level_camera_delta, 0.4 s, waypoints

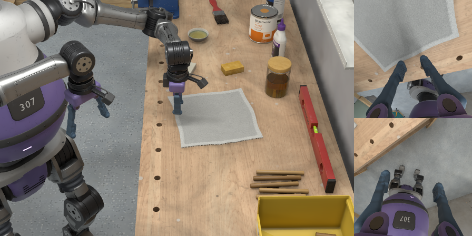R -255 944 1092, 0 100 0, -71 0 -71, 100. L -14 1095 1348, -1 100 5, -8 5 -100, 34. Camera 1167, -1 65 76, 100 2 0

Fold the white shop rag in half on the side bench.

R500500500500500500500 L529502391501470499500
